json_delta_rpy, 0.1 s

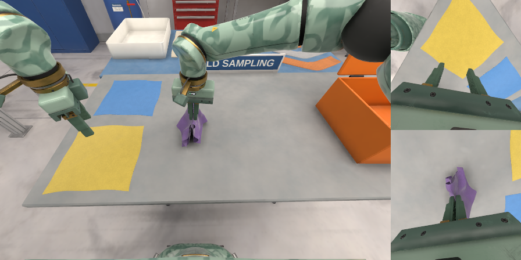R 507 6 108, 0 1 -100, 9 100 1, 3. L 426 286 163, 1 0 -100, 87 49 0, 55. Base. Head 0 52. Camera 161 0 468, 62 0 -78, 0 -100 0

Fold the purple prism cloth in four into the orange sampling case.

{"right": {"position": {"x": -0.2, "y": 0.0, "z": 13.5}, "grip": 0.00}}
